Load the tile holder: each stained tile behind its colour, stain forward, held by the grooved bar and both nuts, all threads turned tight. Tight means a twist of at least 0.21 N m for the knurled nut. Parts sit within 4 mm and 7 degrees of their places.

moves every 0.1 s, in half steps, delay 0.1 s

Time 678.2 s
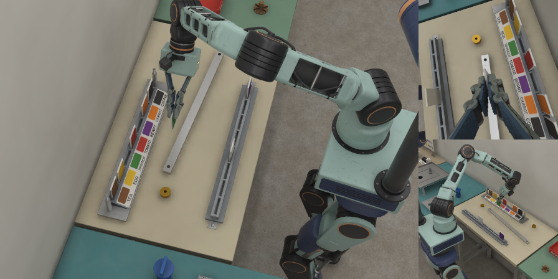C559 R483894507489587453403501524003e534792476

R403506447
R407504449
R413504453
R430504462e482536496
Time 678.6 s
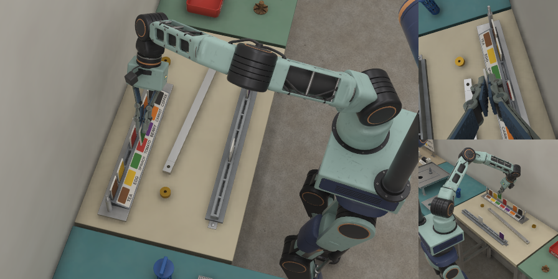C559 R462895496489587453403501524003e530799474

R448502474
R472500488
R493500499
hold
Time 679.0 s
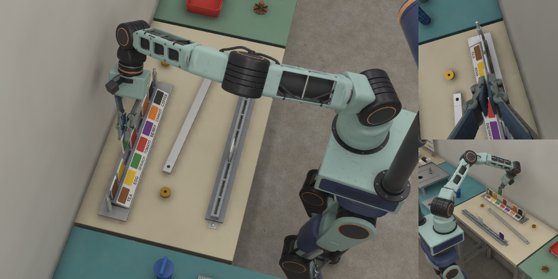C559 R453895491488587453403500524003e527805474

hold
R500520500
R500542500
R500558500
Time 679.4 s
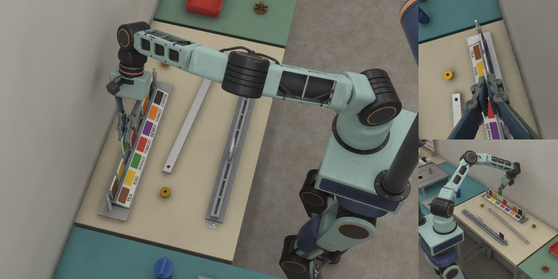C559 R453898491488587452403500524003e527806474

R500560500
R500544500
R500530500e493520495
R500522500
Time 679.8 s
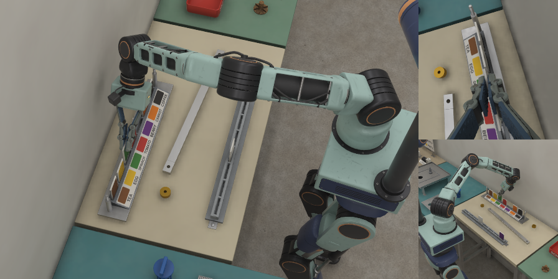C559 R453909491488587452403500524003e524811475

R500522500
R500524500
R500522500
R500514500
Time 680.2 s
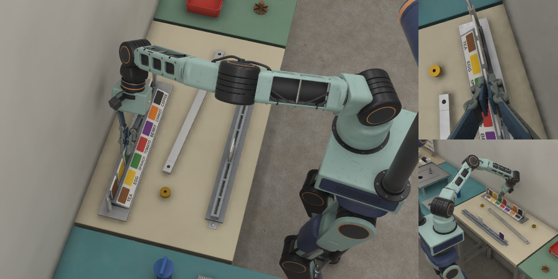C559 R453914491488587452403500524003e523814475

hold
hold
hold
R500502500500500500522
